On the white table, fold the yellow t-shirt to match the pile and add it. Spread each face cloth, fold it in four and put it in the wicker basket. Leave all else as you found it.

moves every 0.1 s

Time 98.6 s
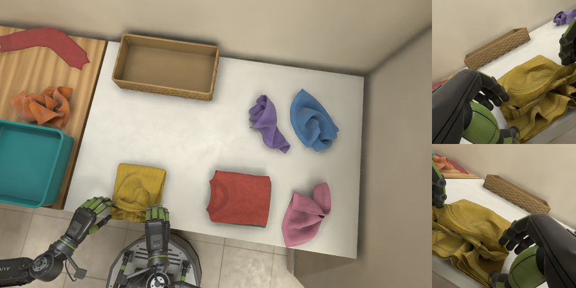C580 R439716228474587543501456590042t515518624i521575625m504574625r487575622l472576609e524679159 L402715234537587533474544414041t515481624i521425625m504425625r487426622l472424609e302681185

R500499495 L500498495
R500498493498500500500 L499498493498500500500
R499497490496500500500 L498497490496500501500
R498496489495500500500 L498496489496500502500
R498496489495500500500 L498496489496500502500
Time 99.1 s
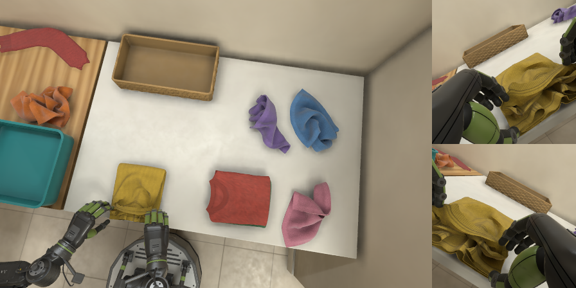C580 R439715224474589539501460592041t515519624i521574625m504575626r487575622l472577609e525678159 L401714230536589529473540412041t515481624i521425625m504425625r487425622l472423609e301680185

R499496490496500500500 L498496490496500501500
R499495490495500500500 L498495491495500501500
R500491493493499500500e502487507 L498491494493501502500
R501486497492498500500 L498487497492502503500
R502483499491498500500 L498484499492502503500
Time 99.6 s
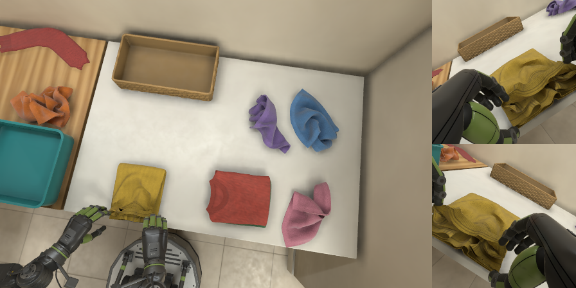C580 R438711219474592528500471596041t515519624i521574625m504575626r487575622l472577609e526673161 L400711226533593519471529409041t515481624i521425625m504425625r487425622l472423609e300676187

R503482499491498500500 L498483500492502503500e499480511
R506481506492497499500 L498482507492503503500
R508479513493497499500 L499480515493503503500
R509477517493497500500 L500478518494503503500
R510476518494497500500 L500478518495503503500
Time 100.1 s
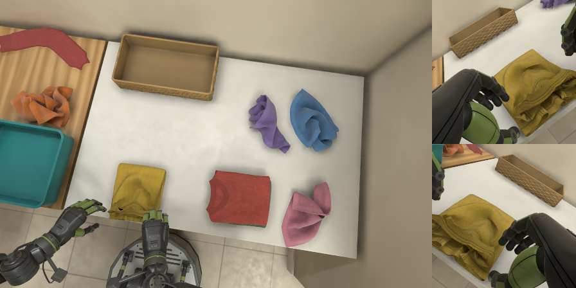C580 R442701224474596513495485599041t515519624i521574625m504575626r487575622l472577609e528662165 L399701231528596504465514407041t515481624i521425625m504425625r487425622l472423609e301666193

R510477517494497499500 L500478519495503503500
R509479515494497499500 L500480517495503503500
R505486509 L500487510
R501494503
hold
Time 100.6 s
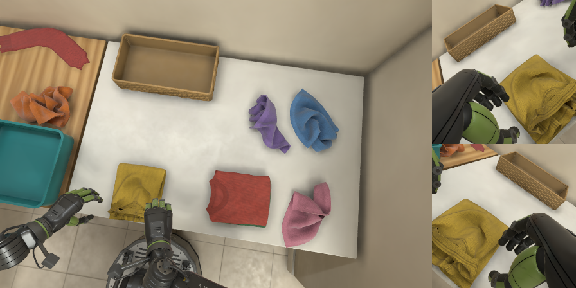C580 R445693230475597504491493599041t515519624i521574625m504575626r487575622l472577609e528656167 L399694237525597497461507408041t515481624i521425625m504425625r487425622l472423609e304660198

L500499498500500500500
hold
hold
hold
hold
R501499504499500500500 L501499504499500500500
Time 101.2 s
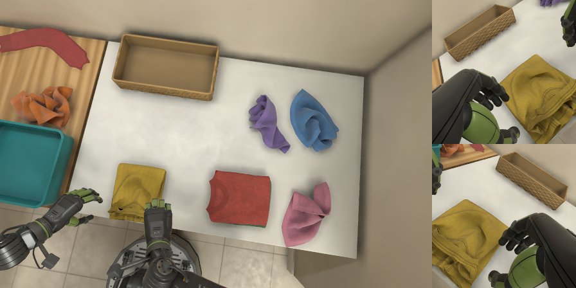C580 R445693230475597505491493599041t515519624i521574625m504575626r487575622l472577609e528656167 L399694237525597497461507408041t515481624i521425625m504425625r487425622l472423609e304660198

R501500511498500499500 L502500511498501501500
R500501520496500499500e492495513 L504501519497501501500
R500503526495499500500e488496516 L506503525496501502500
R500505528495499500500e486498517 L507505528495500502500
R500506528495499499500 L507507528495500502500
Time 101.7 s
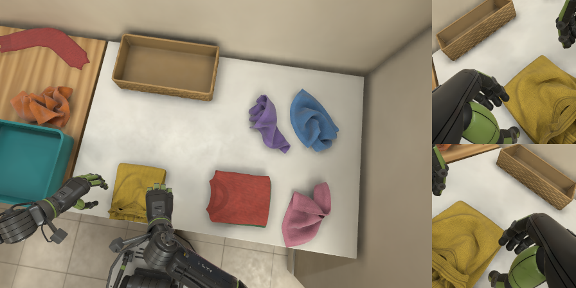C580 R445696243476597496490502599041t515519624i521574625m504575626r487575622l472577609e523654173 L402696249522597489460498408041t515481624i521425625m504425625r487425622l472423609e310660203

R500508528495500499500 L507508527496500502500
R500509527496500500500 L506508526496500502500
R500510526496500500500 L507510525496500502500
R500511525496500500500 L507511525496500502500
R499513524496500500500 L507513524496500502500e522499511
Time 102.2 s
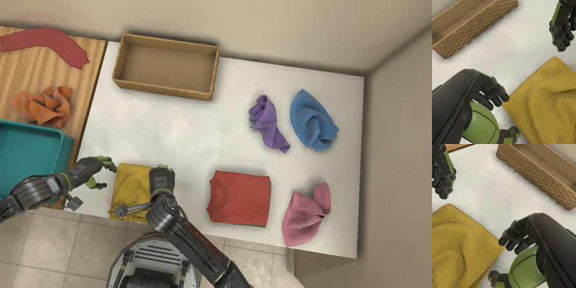C580 R445702257477596487489511599041t515519624i521574625m504575626r487575622l472577609e514656182 L405702264518596480460489409041t515481624i521425625m504425625r487425622l472423609e321661209

R499516523496500500500 L507515523497500501500
R499518521496500500500 L507517521497500501500
R499518518497501500500 L506518518497500501500
R500514514498501500500 L504514514498500501500
R500510509499500500500 L503509509499499500500
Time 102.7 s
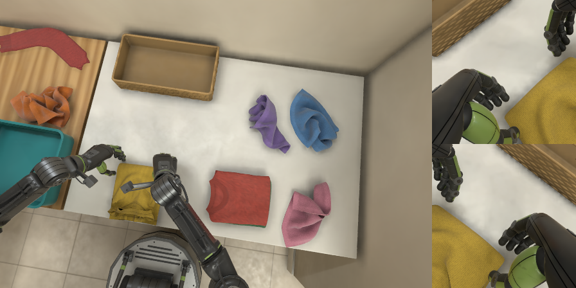C580 R444711267476595481489517598041t515519624i521574625m504575626r487575622l472577609e504659189 L408710274516595474460483410041t515481624i521425625m504425625r487425622l472423609e332663213

L502504504
R500500500
hold
R500499499
R500500499
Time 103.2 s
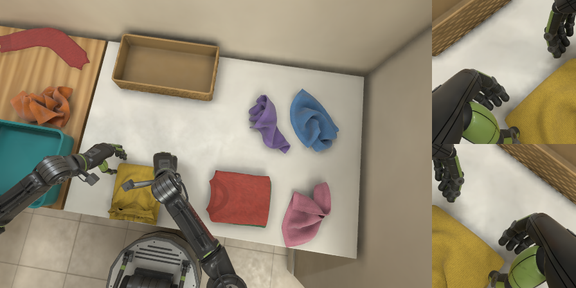C580 R444712268476595481489517598041t515519624i521574625m504575626r487575622l472577609e502660189 L409711274517595474460483410041t515481624i521425625m504425625r487425622l472423609e333664213

R499503499 L500503499
R499507499 L500506499
R499509499e497502501 L501508498
R499509499 L501508499
R498508499 L501508499
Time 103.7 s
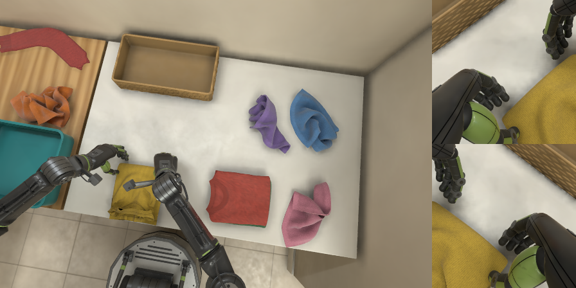C580 R444716268476595481489517598041t515519624i521574625m504575626r487575622l472577609e502661189 L409715274517595474460483410041t515481624i521425625m504425625r487425622l472423609e334665213

R498509499 L500508499
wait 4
L500499499
hold
R500499499
hold
hold
hold
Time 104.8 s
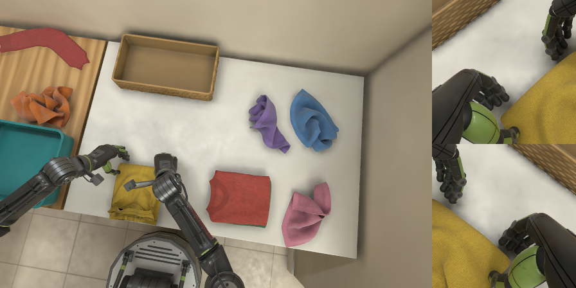C580 R443718268476595481489517598041t515519624i521574625m504575626r487575622l472577609e501662189 L409717274517595474460483410041t515481624i521425625m504425625r487425622l472423609e334666213

R500501499 L501501498
R499504498 L501504498
R499505498 L501504498
R499504498 L500503498
R499503498 L500502498
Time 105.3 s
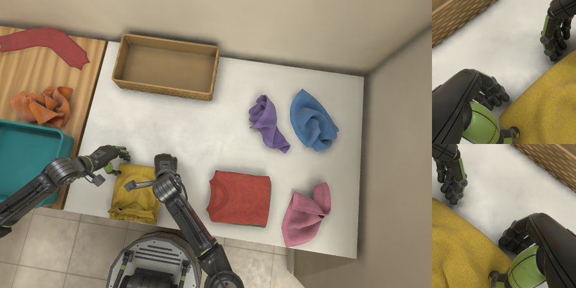C580 R443720268476595481489517598041t515519624i521574625m504574625r488574621l472577609e501663189 L409719274517595475460483410041t515481624i521425625m504425625r487425621l472423609e334667213

R499504498 L500502498
L500503498
Rt500501500
Rt500501501
L500503498r501499501
Rm500501500r500502501
hold
Lt500499500r500498501
hold
Rt500506499i500497500m500497500r500498501l500496500 L501503497t500497500i500503500m500503500r500502501l500504500
R499504497t500507499i500496500m500496500r500496501l500495500 L500503497t500495500i500505500m500505500r499504501l500506500
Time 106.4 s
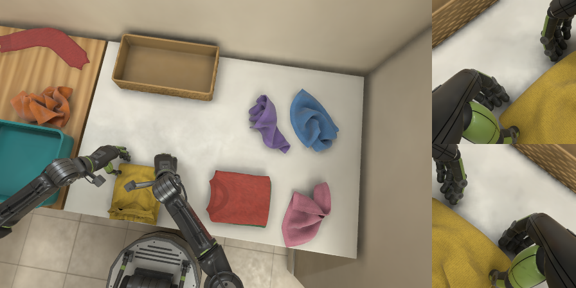C580 R443720268477596482489516598036t515522625i521573625m504573625r488573621l472574609e501663189 L410719274517595475461484410038t515480624i521427625m504427625r488427621l472425609e335667213

R500504496i500496500m500495500l500495500 L500503496
R500504495t500504500i500496500m500495500r500495500l500495500 L499504495t500496500i500505500m500505500r500505500l500505500
R500504495t500503500i500496500m500495500r500495500l500495500 L498504495t500496500i500504500m500505500r500505500l500505500
R500504495t500503500i500496500m500495500r500495500l500495500 L498503496i500504500m500505500r500505500l500505500
R501503495t500504500i500496500m500495500r500496500l500495500 L498503496t500496500i500505500m500505500r500504500l500505500
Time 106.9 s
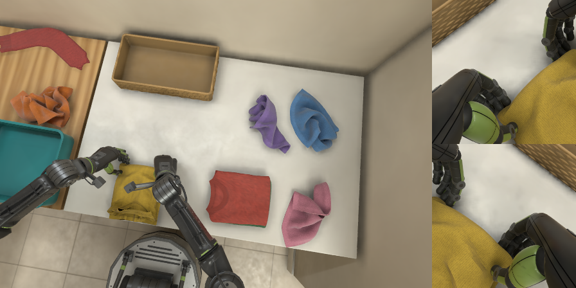C580 R443720267477595482489516598023t515528624i521567625m504565625r488565621l472566609e501664189 L409719273517595475460484410025t515474624i521434625m504435625r488435621l472434609e334668212

R501503495t500504500i500496500m500496500r500496501l501495500 L498503496t500496500i500505500m500505500r500504500l500505500
R501504495t500504500i500496500m500496500r499497501l501495500 L498503496t500496500i500505500m500505500r500504501l500505500
R500504495t500504500i500495500m500496500r499497501l500495500 L498503496t500495500i500505500m500505500l500505500
R500504495t500505500i500495500m500495500r500496500l500495500 L498503496t499495500i500506500m500505500r500504501l500505500
R500504495t500505500i500495500m500495500r500496500l500495500 L499503496t499494500i500506500m500505500r500504500l500505500
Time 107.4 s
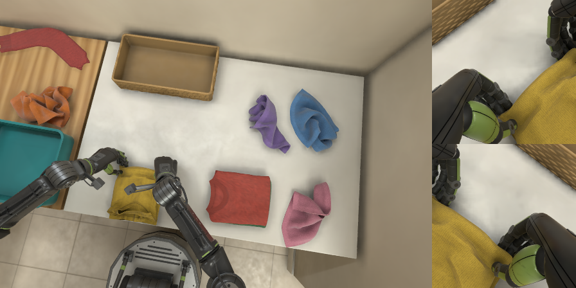C580 R443721266477595481489516598012t515533625i521561626m504558625r488558621l472558609e502664188 L409720272517595475460483410013t516470625i521441626m504442626r488442621l472442609e333668212

R500504495t500505500i500494500m500495500r500496500l500495500 L499504496t499494500i500506500m500505500r499504500l500505500
Rt500506500i500494500m500495500r500496501l500495500 L498504495t499493500i500507500m500506500r499504500l500505500
R501504495t499503499i500493499m500495500r500496500l500495500 Lt499492499i500508499m500506499r500504500l500505500
R501505495t499502499i500492499m500494500r500495500l500495500 L498504496t499497499i500509498m500507499r500505500l500505500
R501505495499500500500i499491499m500494500r500495500 L498504496i500506498m500507499r500505500l500504500
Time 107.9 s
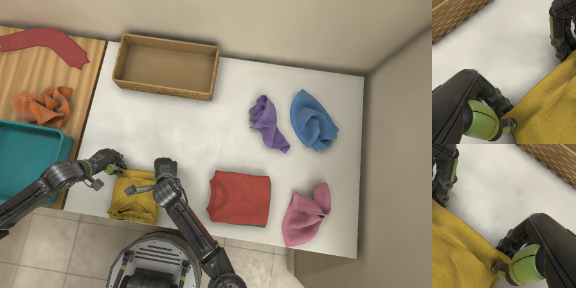C580 R443721265476595481489516598008t516532626i522555627m504553626r488552622l472551609e503664188 L409720271518595475460483410007t516469626i522447626m503447626r487449622l472449609e332668212

Ri499492498m500494499r500495500 L498504496m500507499r500505500
Rt499510498m500497499r500496500 Lt501477493i498511496m501505497
Rt502531489i498485494m501493496 Lt504458482i497519491m501509494
Rt505548475i498477488m501488493 Lt508445467i497528484m502513491r500501500
Rt507554467i498472484m501485491 Lt508447467
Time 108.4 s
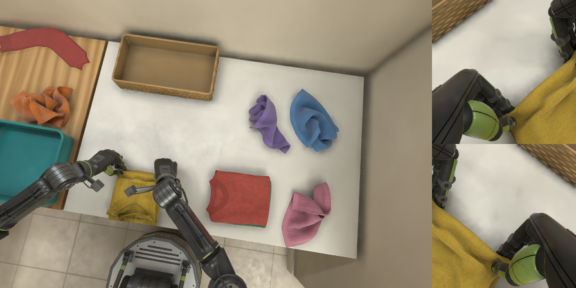C580 R443721264476595481489517598003t516533625i519552626m503551626r488547622l472549609e503664188 L409720270518595474460483410002t516466625i522449626m503449626r487453622l472451609e332668211

L498504499i496530483
Lm503514492
hold
hold
Rm500484491
Lt507449468
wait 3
R501501499 L498501499
R501497499 L498497499
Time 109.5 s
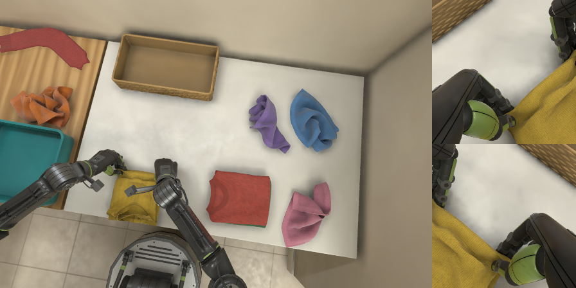C580 R443721264476595481489517598003t517534625i521552626m505551626r488547622l472549609e503664188 L409720270518595474460483410001t516465625i521448626m502449626r487453622l472451609e332668211

R501492500 L498492500
R501487500 L499486500
R502482499t505546474i497473486m500485492 L500480500
R502478499t503539481i498477489m500487494 L500477501
R502476500t502532487i498481492m499490495 L501475502500501500500
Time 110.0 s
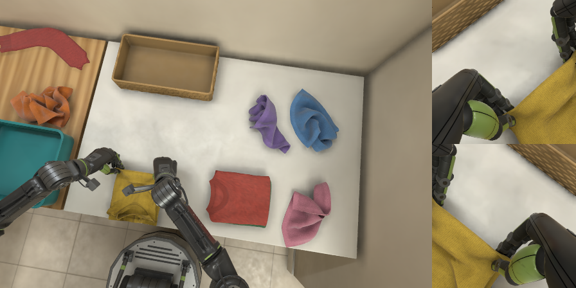C580 R444714265476595481489517598003t517534625i521552626m505552626r488547622l472549609e504661188 L408712271517595474460483410001t516464625i521448626m502449626r487453622l472451609e331665212

R502476500500501500500t501528489i498483493m500490495 L501475503500502500500
R502476499500503500500t502529489 L502475504500503500500
R502475499500504500500m502490495 L503475505500504501500t507448467i496532482m503516491
R502475499500504500500t501533486m501488494 L504475505500505500500
R502475498500505500500t502538483i492482492m501487494 L504475505500506500500
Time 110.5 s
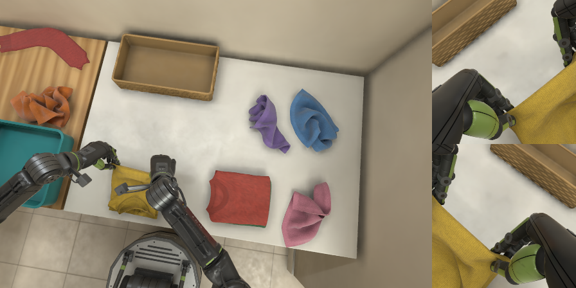C580 R445701265475595482494517598003t517533626i528550626m504553627r488547622l472549609e506655188 L410699274516595473455483412001t516464625i522447626m504449626r487453622l472451609e334659215

R503476498500506500500t503542479i491480490m501485492e502486501 L504476505500506500500
R503476498500506500500t502535485i494482492m501488494 L506476505500506500500
R504476498500506500500t502530488i498483493m499489495 L507476506500506500500
R505476497500506500500i498483493 L507476506500507500500
R506476497500507500500 L508477506500507500500
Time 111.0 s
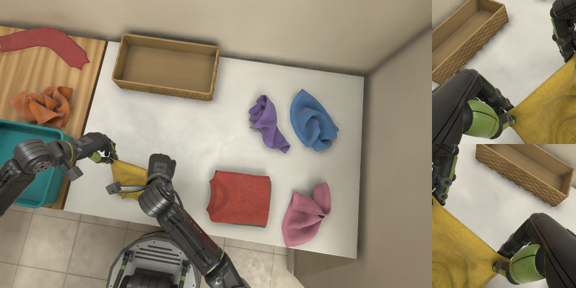C580 R446689265474595485506517598003t514534625i517552626m504552627r488547622l472549609e507649188 L413687277512595471445482419000t516464625i522447626m504449626r487453622l472451609e341653217

R506476496500508500500 L509477506501508500500
R506476495500509500500 L510477506501508500500
R506477495500509500500 L511478506500508500500
R507478495500509500500 L511479505500509500500
R507479495500509500500 L511480505501509500500
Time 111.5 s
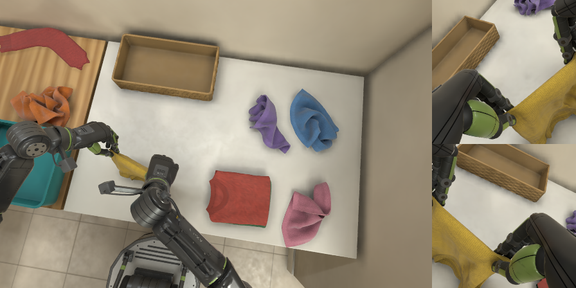C580 R450677263471595489522517596003t515533626i522551626m503552627r488547622l472549609e509643187 L419676281508595470433483428000t517464625i522447626m504449626r487453622l472451609e354644219

R506481495500508500500e501488499 L510484504501508501500
R505485495500507500500e501489499 L509487503500507501500
R504489495500506500500 L507489501500505500500
R503492496500504500500 L504492500500503500500
hold
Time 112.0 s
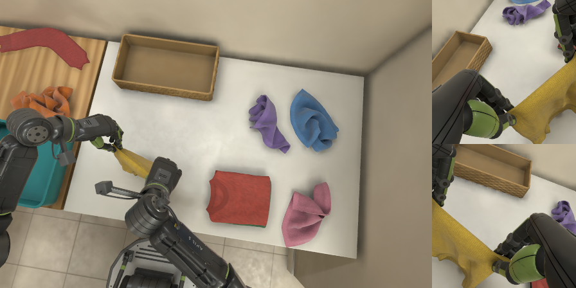C580 R453670261470595493533517593003t515534626i522551626m503552627r488547622l472549609e511638186 L423669283504595469425482436000t517463625i522447626m504449626r487453622l472451609e370636218

L499498498
hold
Rt503533486i497482492m501488494
hold
Rt504536484i497480491m502488493 L499499498
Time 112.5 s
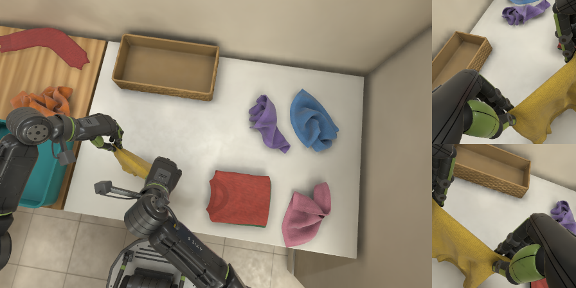C580 R453670261470595493533517593003t515534625i522552626m502552627r488547622l472549609e510638186 L423669283504595469425482436000t517463625i522447626m504449626r487453622l472451609e370635217

Rt505540480i497477489m503487492
Rt506545476i497474487m503485491
Rt507547474i497473486
Rt506544476i497474487
Rt507548472i497471485m501483491
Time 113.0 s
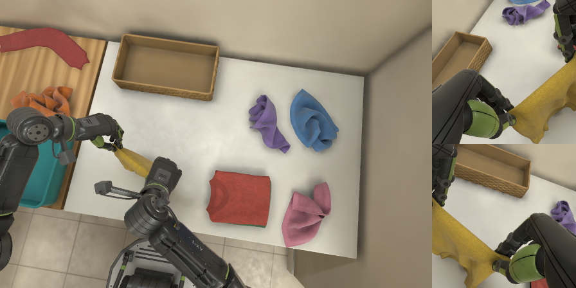C580 R453670261470595493533517593003t515535625i521552626m506553627r488547622l472549609e510638186 L423669283504595469425482436000t517463625i522447626m504449626r487453622l472451609e371635217

Rt507549470i496470484m500482490
Rt505543476i497474487m500484491
Rt504536483i497478490m502486493
Rt503529489i498483493m501488495
Rm499488494
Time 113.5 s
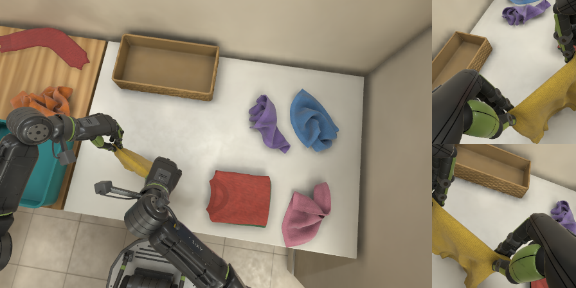C580 R453670261470595493533517593003t515535625i522552626m506553627r488547622l472549609e510638186 L423669283504595469425482436000t517463625i522447626m504449626r487453622l472451609e371635217

Rt503529488
Rt504534485i500480491m500487493
Rt505539482i500477490m501486493
Rt506543478i499474488m501484492
Rt504540481i497476489m499485492
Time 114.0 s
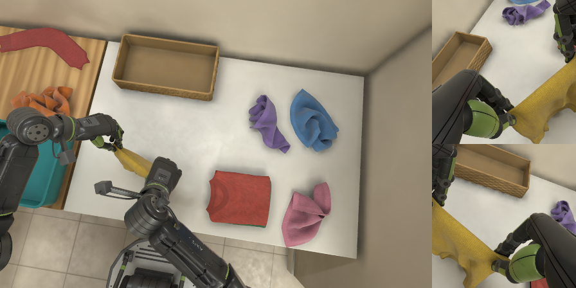C580 R453670261470595493533517593003t516534626i522552626m508553628r488547622l472549609e510638186 L423669283504595469425482436000t517463625i522447626m504449626r487453622l472451609e371635217

Rt502533486i497482492m497487493
Rt502532487
Rt503535485i497481491
Rt502531488i497482493m500488494
hold
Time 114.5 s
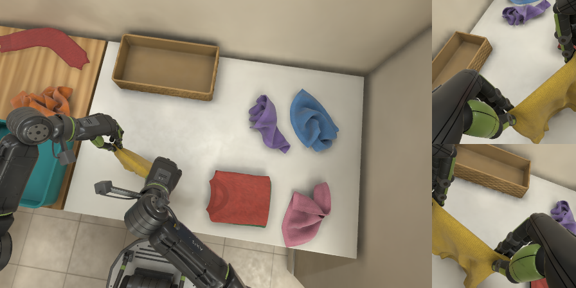C580 R453670261470595493533517593003t515535626i521553626m504553628r488547622l472549609e510638186 L423669283504595469425482436000t517463625i522447626m504449626r487453622l472451609e371635217

Rt503530488
Rt504533485i501479491m501487493
Rt505537483i502477490m501486493
Rt505539481i500475489m500485492
Rt502533485i498479491m498487493
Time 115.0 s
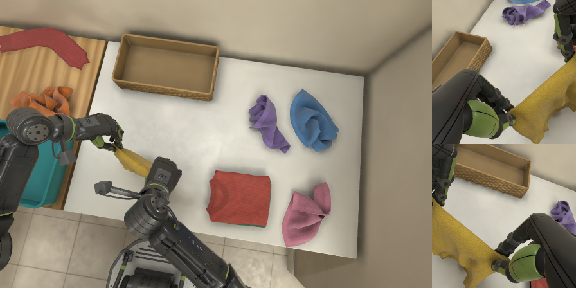C580 R453670261470595493533517593003t516535626i521552626m508553628r488547622l472549609e510638186 L423669283504595469425482436000t517463625i522447626m504449626r487453622l472451609e371635217

Rt502530488i498482493m496488494
hold
hold
Rt504533487i500481492m502487494
Rt505538482i499478490m503486493
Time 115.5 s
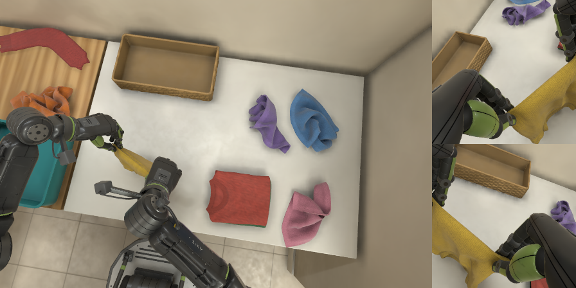C580 R453670261470595493533517593003t514534626i519552626m502552627r488547622l472549609e510638186 L423669283504595469425482436000t517463625i522447626m504449626r487453622l472451609e371635217

Rt506543478i499475488m503485492
Rt506547474i498472486m503483490
Rt505542479i497476488m502485491
Rt503535485i497480491m502487493
Rt503531487i498482492
